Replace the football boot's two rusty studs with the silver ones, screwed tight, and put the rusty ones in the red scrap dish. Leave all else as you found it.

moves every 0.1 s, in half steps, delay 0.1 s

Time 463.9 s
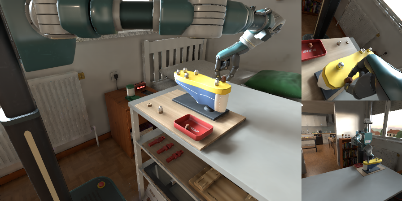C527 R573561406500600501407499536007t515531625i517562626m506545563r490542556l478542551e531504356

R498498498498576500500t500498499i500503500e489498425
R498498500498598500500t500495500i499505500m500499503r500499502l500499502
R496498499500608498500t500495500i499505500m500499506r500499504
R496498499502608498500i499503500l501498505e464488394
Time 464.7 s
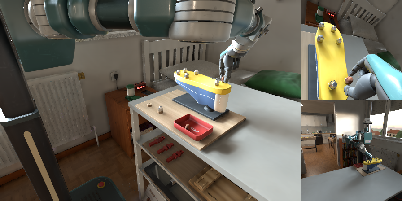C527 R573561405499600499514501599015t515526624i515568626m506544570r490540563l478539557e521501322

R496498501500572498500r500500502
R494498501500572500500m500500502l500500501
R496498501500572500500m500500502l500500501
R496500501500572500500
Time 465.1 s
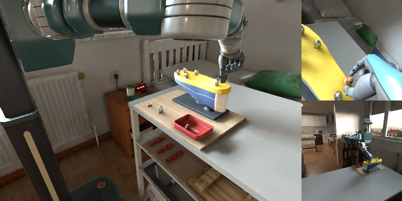C527 R573561405500600499564501577015t515526624i515568626m506544572r490540566l479539559e517500316

R496500501500580500500
R498498500500588500500m500500501
R498498500498596500500
R498500502498604500500e536494571
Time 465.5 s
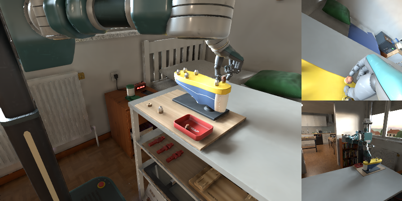C527 R573561405500600500597500525015t515526624i515568626m507544574r490540566l478539560e519500320

R498500502498608500500
R498498500498608500500
R496500499498608502500e529504592
R496500501498610502500
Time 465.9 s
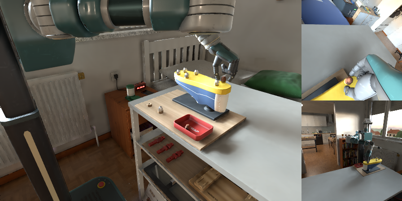C527 R573561405501600501586500448015t515526624i515568626m507544574r490540566l478539560e527500336

R496500501498610502500e518508593
R494502501498608502500t500502500i500498500
R494498501498588502500t500507500i500493500
R494498501500560502500t500505500i500489500
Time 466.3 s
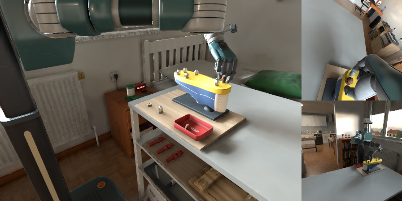C527 R573561406501600500523500403014t515527624i515567626m507544574r490540566l478539560e531502355

R496498499500532500500t500505500i500494500
Rt500505500i501495500
Rt501503499i501496499
Rt501509497i502489496m500500498r500500498l500501499
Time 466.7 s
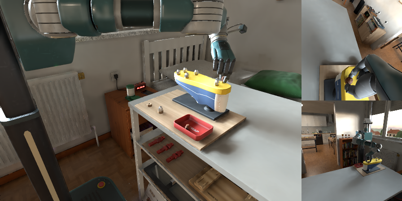C527 R573561405500600500502500400006t515531625i516561626m507544574r490540566l478539560e531503361

Rt502515495i503483494m500500497r500500497l501500497e500486502
R498498502500466500500t502517494i503481493m500500497l501501497
R498496502500422500500t502517494m500500497r500500497
R498498500502396500500m500500497r500500497l501501498
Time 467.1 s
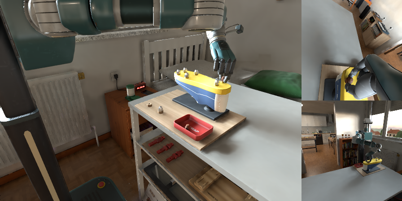C527 R573561405500600499520499402004t515533624i516560626m507544571r490540563l479539557e531501359

R496498499502390500500m500500497l500500498
R496498499500390500500m500500497r500500497l500500498e480452417
R496498501500390500500
R496498501502390500500m500500497r500501497l500501498
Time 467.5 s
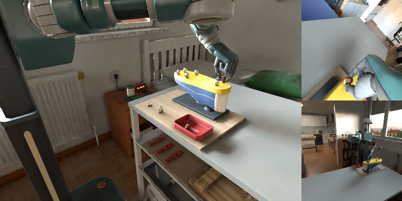C527 R573561405500600499586500448004t516532624i516559626m507544568r490540560l479540554e529495343

R496498501502388500500
R496496501502394498500m500500497r500501498l500501498
R494496501502402498500e466506437
R494498501502410500500
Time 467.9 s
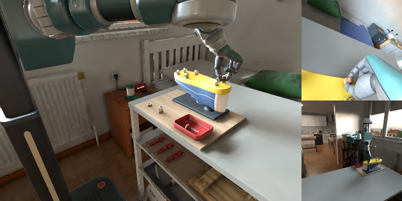C527 R573561405500600499596500526004t516533624i516560626m507544565r490541557l478541552e522495324

R496498501502420500500t500515496m500501498r500501499l500501499
R496496501502428500500
R496496501502432502500
R496498499502434502500r500501499
